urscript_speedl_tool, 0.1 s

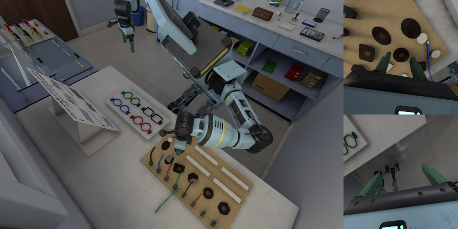R -228 589 960, 0 100 0, -52 0 86, 110. L 84 748 367, 1 100 1, 22 -1 98, 52. Base. Camera 793, 5 80 60, 100 -6 0

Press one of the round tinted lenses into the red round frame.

speedl(in_tool([0.000, 0.000, 0.000, 0.00, 0.00, 0.00]), a=5) # right
rq_move(0) # right
speedl(in_tool([-0.001, 0.003, 0.045, 0.00, 0.00, 0.00]), a=5) # left
rq_move(134) # left
set_base([0.000, 0.000, 0.00])
